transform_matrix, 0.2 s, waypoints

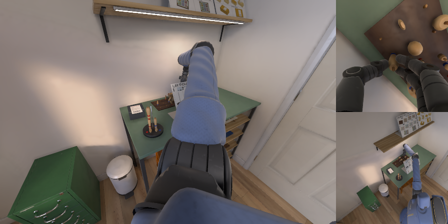R 305 -1215 66, 17 3 -98, -17 98 0, 13, tips 0 -18 175, 15 17 178, -15 18 178. Base. Head -72 32. Camera 80 -96 519, 26 -80 -54, -95 -31 0
matrix: -0.969 -0.173 0.174 0.305 -0.170 0.985 0.031 -1.215 -0.177 0.000 -0.984 0.066; gripper: 0.013; thumb: 0.000 -0.018 0.175; index: 0.015 0.017 0.178; middle: -0.015 0.018 0.178
base: 0.000 0.000 0.000
head: -1.253 0.558

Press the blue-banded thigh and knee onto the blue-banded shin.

matrix: -0.969 -0.173 0.174 0.305 -0.171 0.985 0.029 -1.213 -0.176 -0.002 -0.984 0.084; gripper: 0.001; thumb: 0.000 -0.004 0.169; index: 0.015 0.003 0.173; middle: -0.015 0.005 0.173
base: 0.000 0.000 -0.001
head: -1.246 0.558
